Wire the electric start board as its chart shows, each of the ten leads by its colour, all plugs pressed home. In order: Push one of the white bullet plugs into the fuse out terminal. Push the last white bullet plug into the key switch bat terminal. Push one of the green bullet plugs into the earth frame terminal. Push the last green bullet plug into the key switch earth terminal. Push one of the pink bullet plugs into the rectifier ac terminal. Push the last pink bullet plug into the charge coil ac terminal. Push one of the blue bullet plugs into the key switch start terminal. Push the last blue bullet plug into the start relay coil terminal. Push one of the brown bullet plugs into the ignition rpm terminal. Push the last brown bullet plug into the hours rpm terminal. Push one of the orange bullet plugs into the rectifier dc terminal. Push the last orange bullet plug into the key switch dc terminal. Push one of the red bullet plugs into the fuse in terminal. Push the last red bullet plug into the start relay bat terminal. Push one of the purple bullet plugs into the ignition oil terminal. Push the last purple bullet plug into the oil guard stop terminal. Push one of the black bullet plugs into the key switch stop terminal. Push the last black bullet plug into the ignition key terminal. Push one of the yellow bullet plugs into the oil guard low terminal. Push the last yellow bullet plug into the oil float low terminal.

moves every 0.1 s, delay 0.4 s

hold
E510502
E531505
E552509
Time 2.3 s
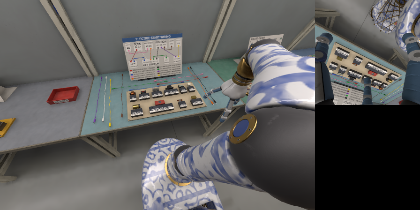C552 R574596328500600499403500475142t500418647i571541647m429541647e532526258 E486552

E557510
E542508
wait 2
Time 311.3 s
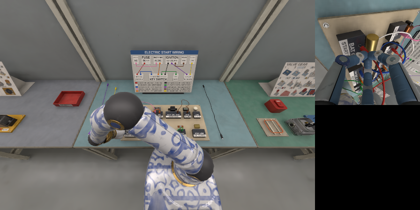C555 R445669320528583549541444572000t500493646i507505645m493505645e478552286 E500555

hold
hold
R499505499
R498508498499500500500
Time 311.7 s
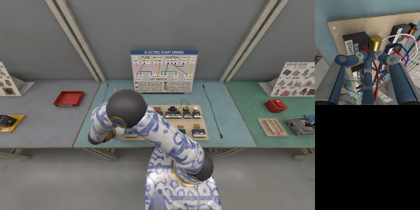C555 R445669318526585546542448574001t500492647i507505645m493505645e479551287 E500555

R498509498
R499509499
R500509499
R500507499
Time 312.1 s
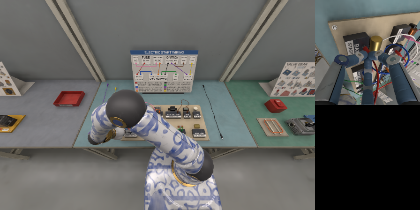C555 R444669318526585546542448574002t500492647i507507645m492506645e478552287 E500555

hold
R501505500
R501502501
R501499501
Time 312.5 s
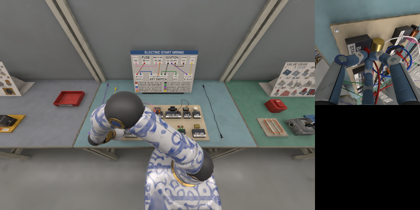C555 R444671318526585546542447574004t500492647i507508645m492508645e477553287 E500555

R502496501m513494492
R501494501i487495493
R500494500i487497493m513498493
hold
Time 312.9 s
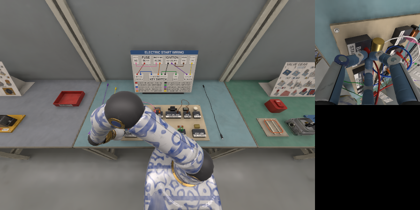C555 R444671318526585545542448574003t500492647i507506645m492507645e477552287 E500555

hold
hold
Ri508504500m492504500
hold
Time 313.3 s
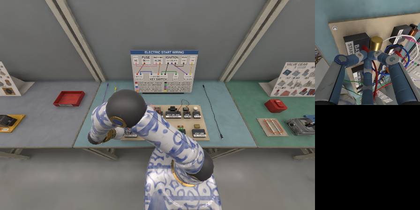C555 R444669318526586545542448574000t500491647i506504645m494505644e479551287 E500555

Ri508504499m492504499
R501500500i504502501m496502501
Ri500500502m500500502
Ri498499502m502498502
Rm502498502
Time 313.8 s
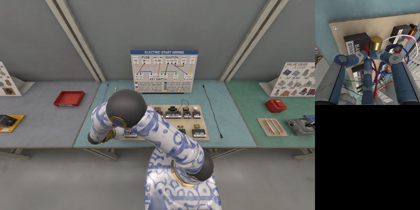C555 R444669318526586545542448574009t500491647i513508644m487508644e479551287 E500555

hold
hold
hold
R499497499
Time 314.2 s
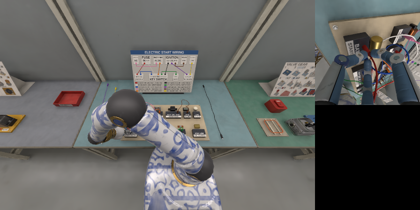C555 R444669318526586545542448574009t500491647i512507646m488507646e479551287 E500555

R499493498
R498486496
R497480496498500501500
R496475501490499504500
R498473507480498507500
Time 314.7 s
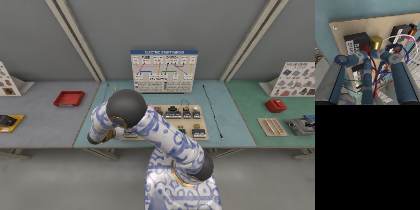C555 R444667318526586545542448574008t500491647i512507646m488507647e479550287 E500555

R499477512473498510500
R500483515469497512500
R499486517470497513500
R500488516474498512500e532508541
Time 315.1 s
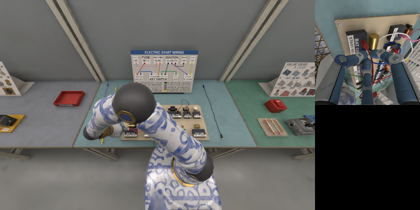C555 R443658317520593532543462582008t500492647i512507646m488507647e489544290 E500555

R500491512480499509500
R500494509487499506500
R500497505
R500499502498500501500
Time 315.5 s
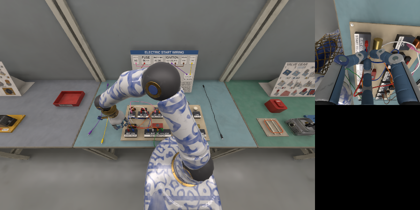C555 R442651323502599489543509590008t500492647i512507646m488507647e504543306 E500555

hold
hold
hold
B500503500
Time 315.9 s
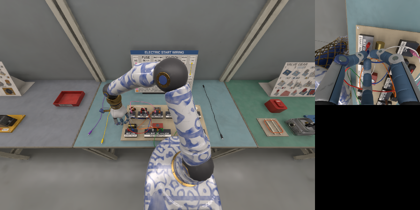C555 R442650324498598481541518589008t500492647i512507646m488507647e507545311 E500555

B500510500
B500517500
B499524500
B499530500
B499536500
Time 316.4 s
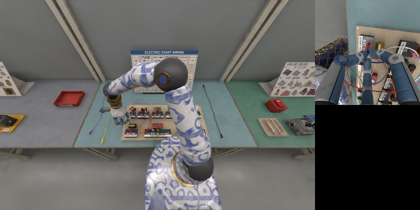C555 R441650324498598481541518589008t500492647i512507646m488507647e507545311 E500555

B499540501
B499544501
B499545500
B499546500
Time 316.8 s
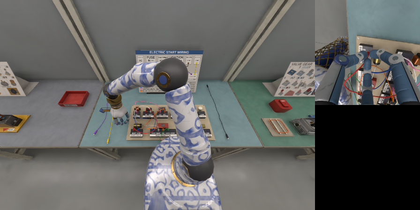C555 R441650324498598481541518589008t500492647i512507646m488507647e507545311 E500555

B499547500
B499546501
B499543501
B499539500
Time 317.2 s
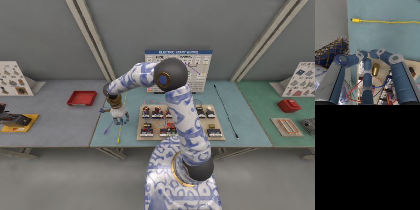C555 R441650324498598481541518589008t500492647i512507646m488507647e507545311 E500555

B499534500
R502499500 B500529500
B500522500
B500515500
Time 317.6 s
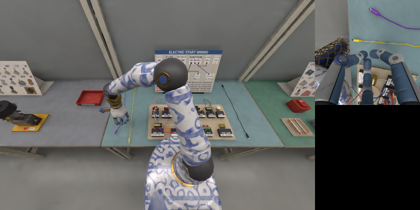C555 R442650324498598481541518589008t500492647i512507646m488507647e509545311 E500555

B499508500
hold
hold
hold
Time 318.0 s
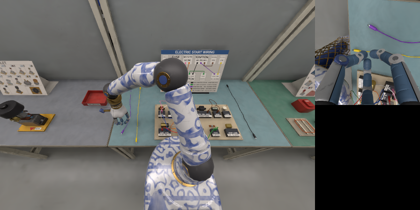C555 R442650324499598481541518589008t500492647i512507646m488507647e508545311 E500555

hold
hold
R499505502
R498512506497500501500
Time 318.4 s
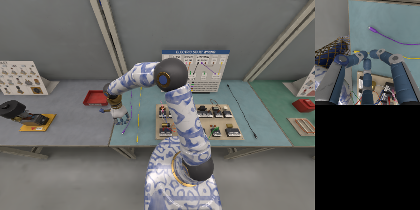C555 R442650324498598481541518589008t500492647i512507646m488507647e507545311 E500555

R498519510489499505500
R498524513481498509500
R498527514474498513500
R497528514471498515500
R497531514470498517500
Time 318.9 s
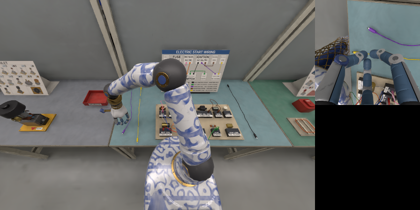C555 R441654326496597474540525588008t500492647i512507646m488507647e507550317 E500555

R498533512472498516500
R499531507481499511500
R499527503491500505500
R499519500
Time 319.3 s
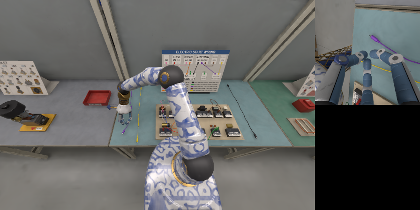C555 R439664330482580443530560574008t500492647i512507646m488507647e513576337 E500555

R500511500
R501504501
hold
R500500500
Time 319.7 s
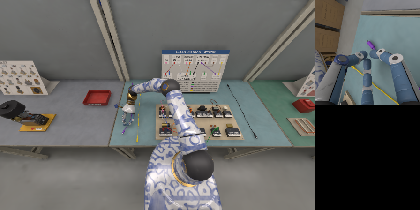C555 R438677333474561425520579558008t500492647i512507646m488507647e513595343 E500555

hold
hold
hold
R499500500
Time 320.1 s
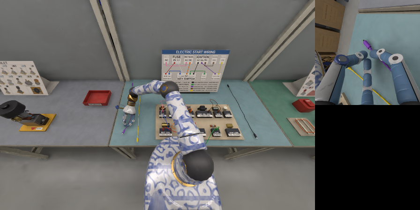C555 R438678333474562426521579558008t500492647i512507646m488507647e513595343 E500555

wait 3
R499501498
R499502495
R498504491500501500500e503503502
R496507488e503503501
R496509486
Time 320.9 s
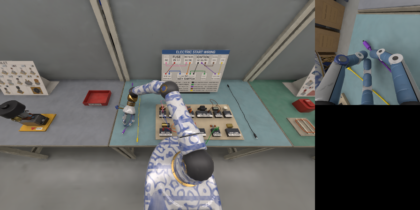C555 R438678333474562426521579558008t500492647i512507646m488507647e513595343 E500555

R496510487
R497510491
R498509495
R499506498
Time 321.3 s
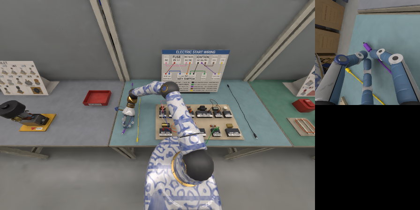C555 R437680329473561426521579558008t500492647i512507646m488507647e513596343 E500555

R500504499i501502502m500502501
R500504499500501500500t500501500i501504503m500505502
Rt500503500i501507504m500509503
Rt500504499i502510504m500512502
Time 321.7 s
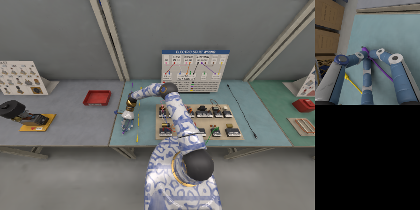C555 R435684325473561426521579558006t500491647i511505645m488505646e512598343 E500555

Rt500505498i503513504m500515502
Ri491502498m509504498
Rt500504497i484495490m517495490
Rt500502497
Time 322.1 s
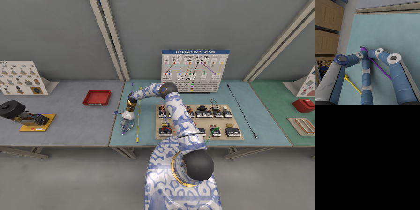C555 R435684326472561426521579557005t500491647i511504647m489504646e512598344 E500555

Ri486497492m513497493
Ri487499493m512499494
Rt500505498i487500494
Rt500506499m511500495
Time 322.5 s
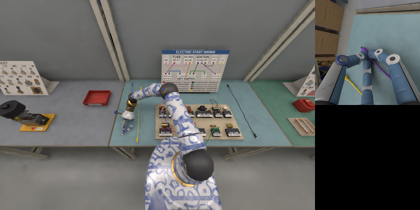C555 R435684325472561426522579557002t500491646i509503645m492503645e512598344 E500555

hold
hold
Rt500501500
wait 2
R500501499t500502499
R500499499t500503499
R500494499t500504498i487498493
R500488500
R500480502502500500500t500499500
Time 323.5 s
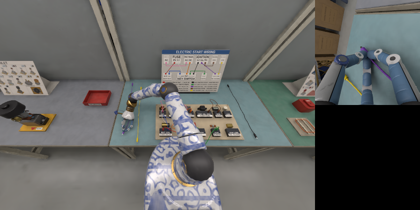C555 R435684325472561426522579557002t500491647i508504645m491504645e513598344 E500555

R500475504503501500500i486497492
R500470506504502500500
R500466508506503501500i486496491
R500461509507503501500t500501500
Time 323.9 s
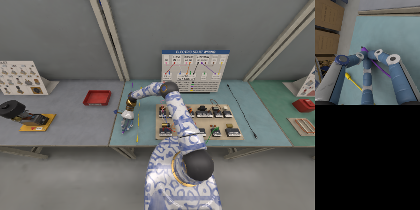C555 R435679325472562427522578558002t500492646i508504645m491505645e513594343 E500555

R500457510508504501500t500502500
R499452511509505501500e514459484
R499447513511506501500e515456480
R499443516514507501500e514453474
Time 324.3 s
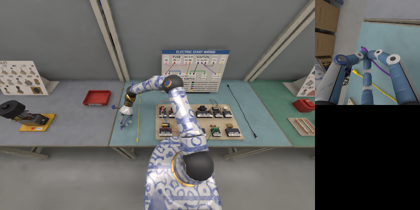C555 R435665329469568434523573564002t500491647i508504645m491504645e517580340 E500555

R499441517516508502500
R498441518517509503500
R498442518518509503500
R497442518519510504500t500500499
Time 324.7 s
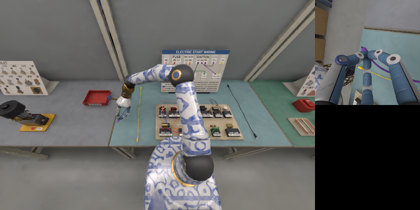C555 R435644335462578450529562573002t500492647i508504645m491505645e523561331 E500555

R496443517519510505500
R497443519519511506500t500501498
R496443519519511506500
R496444519519511506500t500502499
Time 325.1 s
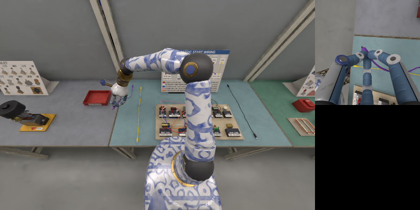C555 R433619344453585478537542583002t500492647i508504645m491505645e528542314 E500555

R495445519519510507500t500503500e502486465
R495445520519510508500e501489469
R495444520519510508500e499491472
R494444520518510508500
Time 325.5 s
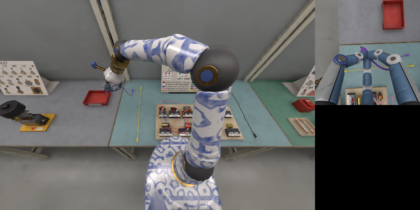C555 R431594353445583510548522585002t500491646i508504645m491504645e529531296 E500555

R494444520517509509500t500499500
R494446520516508508500
R495450519514507507500
R495456517512506507500t500501500
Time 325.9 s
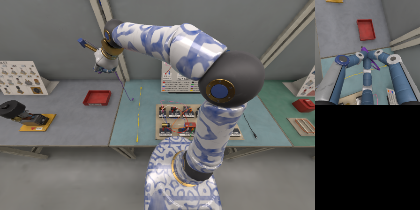C555 R429570362439569539559505581002t500492647i508504645m491505645e529527285 E500555

R496462515511505506500
R497468512509505505500t500502499
R496471511508504505500
R497474510507503504500
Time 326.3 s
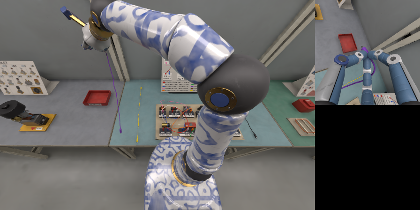C555 R426548371438553558567497575002t500491647i508504645m491504645e527527283 E500555

R498477509505502503500
R499483506504501502500
R499490504502501502500
R500495502
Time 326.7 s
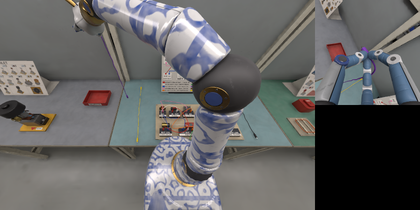C555 R425535376438541567571493570002t500492646i508504645m491504645e525528284 E500555

hold
R500499500501500500500
hold
hold
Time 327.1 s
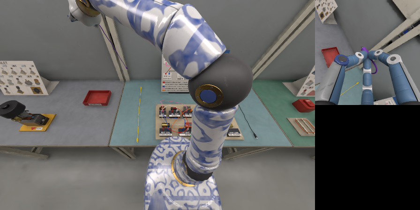C555 R424530378438538569572492569002t500492646i508504645m491504645e524528286 E500555

hold
hold
hold
hold
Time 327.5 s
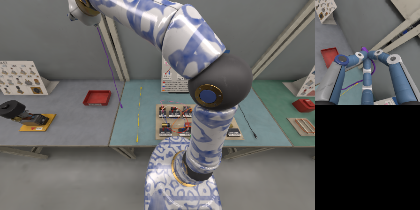C555 R424530378438537569572492569002t500492646i508504645m491504645e524528285 E500555

B500499500
B498494500
B496486500
B493478500
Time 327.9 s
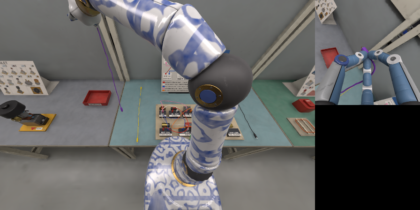C555 R424530378438537569572492569002t500492646i508504645m491504645e524528285 E500555

B491471500
B490466500
B488460500
B487456500
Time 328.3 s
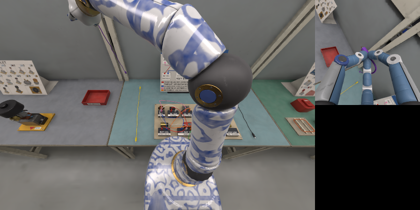C555 R424530378438537569572492569002t500492646i508504645m491504645e524528285 E500555

B486451500
B485450500
B484449500
B485449500
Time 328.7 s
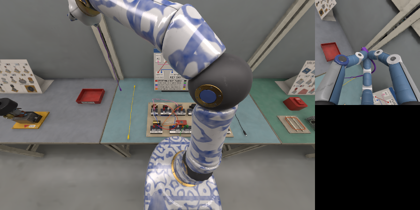C555 R424530378438537569572492569002t500492646i508504645m491504645e524528285 E500555

B485448500
B485451500
B486455500
B488460500
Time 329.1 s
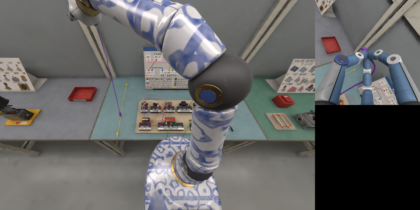C555 R424530378438537569572492569002t500492646i508504645m491504645e524528286 E500555

B490465500
B491470500
B493476500
B495484500
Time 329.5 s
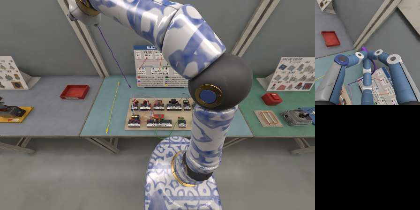C555 R424529378438537569572492569002t500492646i508504645m491504645e524528286 E500555

B498492500
hold
hold
hold
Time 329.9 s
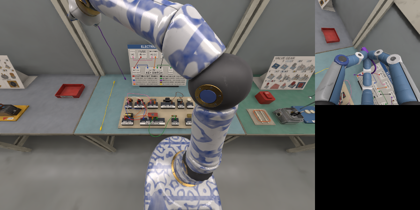C555 R424529378438537569572492569002t500492646i508504645m491504645e523528286 E500555

hold
hold
hold
hold
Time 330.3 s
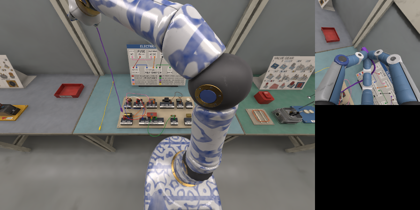C555 R424530378438537569572492569002t500492646i508504645m491504645e524528285 E500555

hold
hold
hold
hold
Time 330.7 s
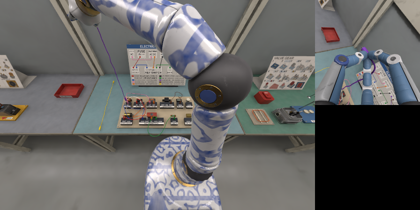C555 R424530378438537569572492569002t500492646i508504645m491504645e524528285 E500555

hold
hold
hold
hold
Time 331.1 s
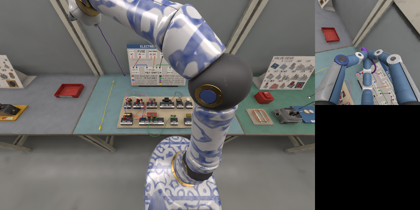C555 R424530378438537569572492569002t500492646i508504645m491504645e524528285 E500555

hold
R503500501
R506500503
R512500506499501500500
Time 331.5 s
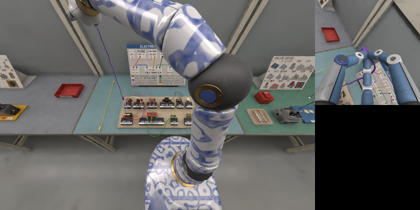C555 R424530378438537569572492569002t500492646i508504645m491504645e524528285 E500555

R519501509499502499500
R522502511498503499500
R525501512498503499500
R529501513498504499500
